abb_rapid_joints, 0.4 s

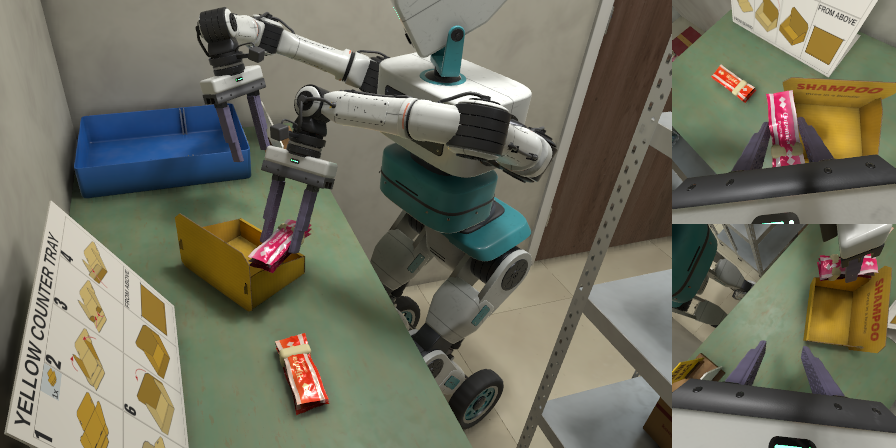R joints 112 38 -87 83 121 -98 -53, 473 -143 174, -7 30 -95, 97 24 0, 66. L joints 121 18 -108 94 89 -87 100, 545 106 116, 44 24 -86, 47 -88 0, 51. Torso joints 198. Base. Camera 949 835 748, -48 -66 -58, -82 57 3
T_ROB_R: MoveAbsJ [112.2,37.9,-87.0,82.6,120.8,-98.1,-52.9], vmax, fine, tool0;
T_ROB_R: g_MoveTo 65.6;
T_ROB_L: MoveAbsJ [121.4,17.8,-107.7,94.3,89.5,-86.7,100.4], vmax, fine, tool0;
T_ROB_L: g_MoveTo 51.3;
Set_torso [197.7];
Set_base [0.0,0.0,0.0];

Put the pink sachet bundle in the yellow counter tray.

T_ROB_L: MoveAbsJ [117.2,14.1,-107.1,92.7,85.7,-79.5,92.0], vmax, fine, tool0;
T_ROB_L: g_MoveTo 40.4;
Set_base [0.0,0.1,0.0];
